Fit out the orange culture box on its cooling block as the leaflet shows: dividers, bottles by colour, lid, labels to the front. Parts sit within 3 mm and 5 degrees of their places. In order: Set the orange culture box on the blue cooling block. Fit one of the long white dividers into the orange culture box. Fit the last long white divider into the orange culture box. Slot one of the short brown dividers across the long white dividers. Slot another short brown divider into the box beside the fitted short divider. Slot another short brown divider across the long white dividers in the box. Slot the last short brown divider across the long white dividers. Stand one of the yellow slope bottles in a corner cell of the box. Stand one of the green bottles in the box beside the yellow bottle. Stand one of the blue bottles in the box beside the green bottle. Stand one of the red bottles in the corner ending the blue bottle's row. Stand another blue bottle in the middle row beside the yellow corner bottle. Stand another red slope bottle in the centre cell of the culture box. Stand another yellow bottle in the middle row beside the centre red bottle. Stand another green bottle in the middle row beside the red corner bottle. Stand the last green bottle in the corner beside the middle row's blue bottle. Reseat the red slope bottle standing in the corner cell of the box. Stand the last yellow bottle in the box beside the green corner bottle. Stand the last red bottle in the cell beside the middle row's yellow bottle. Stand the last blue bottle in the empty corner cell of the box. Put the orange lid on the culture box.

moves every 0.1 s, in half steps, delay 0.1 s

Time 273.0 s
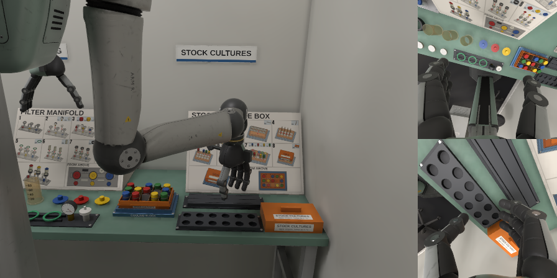C519 R522609455502600505553495585051t500458645i523527647m500527647r477528647e458554390 L385551476499600500598501518126t500576645i523426647m500426647r477426647e323455446

R606496485501442498500t500512500
R611496484502444499500t500512500
R611498482502454499500t500502499i500498499m500498499r500497499
R606500485501468498500t500505499i500496499m500496499r500496499
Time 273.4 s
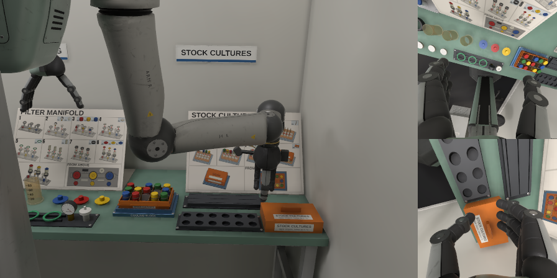C519 R546609453499600508513493599036t500470645i523524647m500524647r477525647e472553403 L385551476499600499598501518126t500576645i523426647m500426647r477426647e323455446

R585512487501484498500t500502500i500501500m500500499r500499500
R559524490501494498500t500502500i500500501m500500501
R529530494t500506499i500498500m500498500r500498500
R509526496t500502500i500501500m500501500r500501500
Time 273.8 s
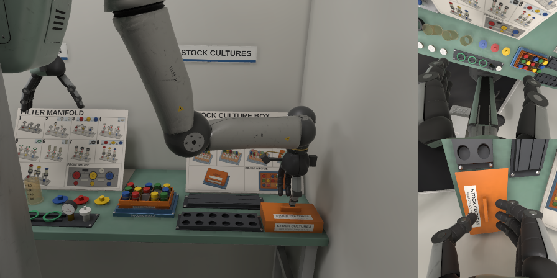C519 R562613450499600507502493600033t500472645i523523647m500523646r477523647e490550403 L385551476499600500598501518126t500576645i523426647m500426647r477426647e323455446

R499516498t500503500i500499500m500499500r500499500
Rt500500501i500502500m500502500r500502500
hold
hold
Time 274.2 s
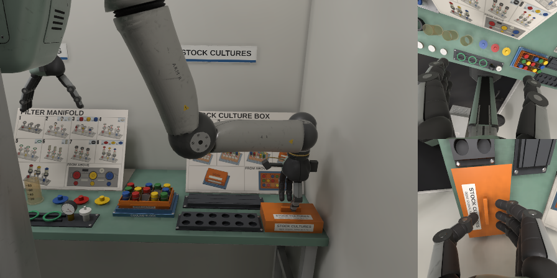C519 R563616450500600507502493600031t500474645i523523647m500523646r477523647e493549400 L385551476499600499598501518126t500576645i523426647m500426647r477426647e323455446

hold
hold
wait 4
Re488504505
Re479506507
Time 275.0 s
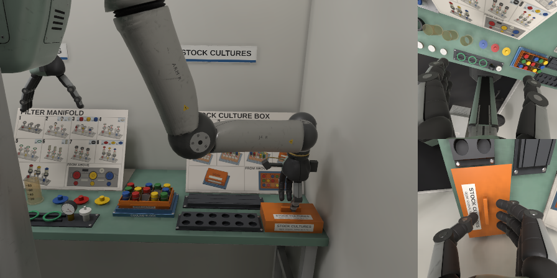C519 R563616450500600507502493600032t500474645i523524647m500524646r477524647e493550400 L385551476499600499598501518126t500576645i523426647m500426647r477426647e323455446

R496496499e479506507
Re482504503
hold
Re487502502
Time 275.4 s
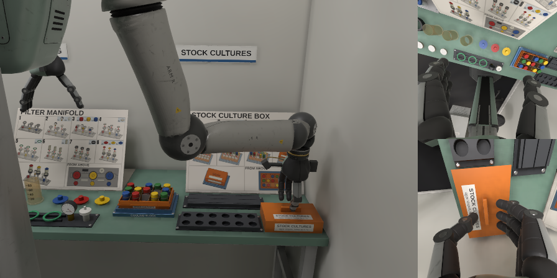C519 R563616450499600508502492600032t500474645i523524647m500524646r477524647e488551401 L385551476499600499598501518126t500576645i523426647m500426647r477426647e323456446

hold
Re488502505
Rt500502500i500499500m500499500r500499500
R499506498t500506500i500495500m500496500r500495500
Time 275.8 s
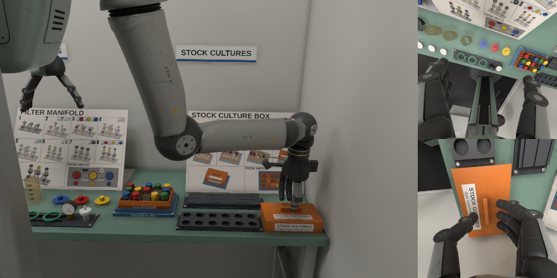C519 R563616450499600508502492600032t500474645i523524647m500524646r477524647e485551402 L385551476499600499598501518126t500576645i523426647m500426647r477426647e323456446

R499514496
R499518498t500506500i500495500m500496500r500495500
R501518498t500506500i500495500m500496500r500495500
Rt500506500i500495500m500496500r500495500
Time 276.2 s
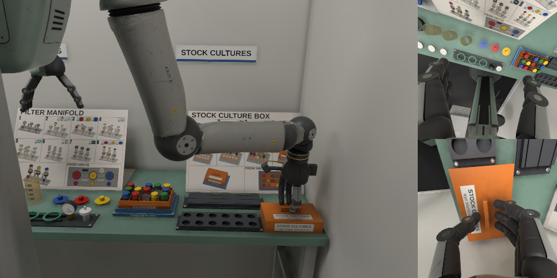C519 R563619450500600507502493600022t500480645i523519647m500520646r477519647e485551401 L385551476499600499598501518126t500576645i523426647m500426647r477426647e323456446

R499502498t500506500i500495500m500496500r500495500
Rt500505500i500495500m500495500r500495500
Rt500505500i500495500r500495500
Rt500505500i500495500m500495500r500495500
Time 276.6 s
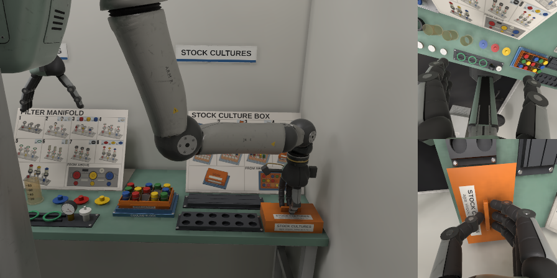C519 R563621450500600507502493600011t500486645i523513647m500515646r477513647e486551401 L385551476499600499598501518126t500576645i523426647m500426647r477426647e323456446

Rt500505500i500495500m500495500r500495500
Rt500501500i500499500m500495500r500499500
Rm500495500
Rt500506497i500497498m500499499r500497498
R498496499t500511495i500494498m500497498r500494498
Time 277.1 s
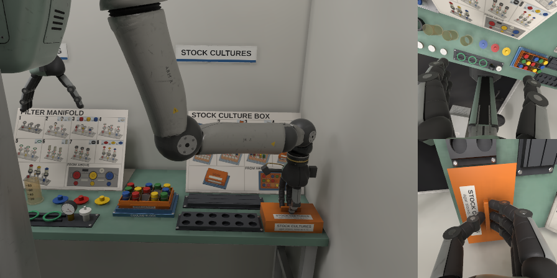C519 R563621450500600507502493600005t500487646i523511647m500510647r477511647e486551401 L385551476499600499598501518126t500576645i523426647m500426647r477426647e323456446

R498484499t500515493i500492497m500495497r500492497
R501466498
R501440498
R496418499t500513494
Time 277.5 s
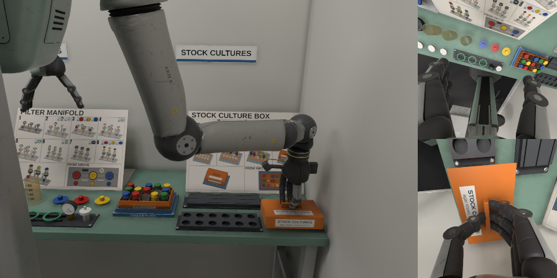C519 R563616450500600507502493600003t500489645i523510647m500510646r477510647e485551401 L385551476499600499598501518126t500576645i523426647m500426647r477426647e323456446

R490418499m500494498
R481430501
R456454508e474506495
R428478513
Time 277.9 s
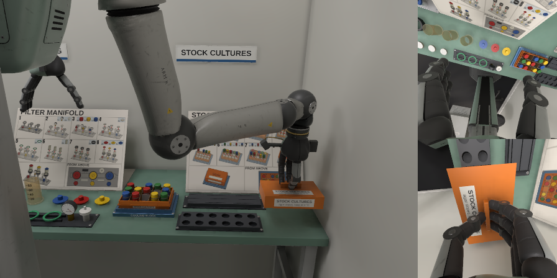C519 R560600451500600508502492600003t500489645i523510647m500510646r477510647e482552404 L385551476499600499598501518126t500576645i523426647m500426647r477426647e323456446

R404494514
R393498517
R388498520
R388500520
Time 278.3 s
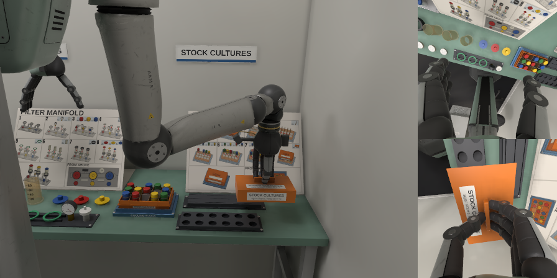C519 R539599455500600507502493600003t500489645i523510647m500510646r477510647e470554398 L385551476499600499598501518126t500576645i523426647m500426647r477426647e323456446

R390500521
R388500520
R388498520
R389498518
